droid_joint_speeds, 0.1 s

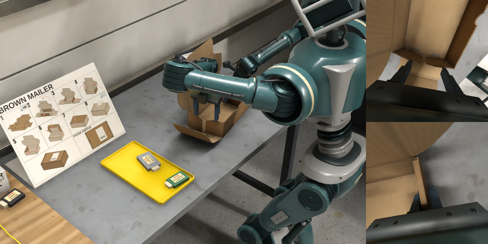R joints 73 36 -101 107 44 -67 73, 481 -116 23, 43 3 -90, 17 -98 5, 17. L joints 100 33 -117 110 92 -67 -3, 408 120 97, 0 0 -100, -98 -22 0, 73. Torso joints 403. Base. Camera -489 1277 1120, 54 -61 -59, -76 -65 -1

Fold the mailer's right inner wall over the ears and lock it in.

[-0.01, 0.00, 0.00, -0.02, 0.00, 0.01, -0.01, 0.85, 0.17, 0.30, 0.02, 0.19, 0.01, -0.10, 0.43, 0.33, 0.002, 0.000, 0.000, 0.00]
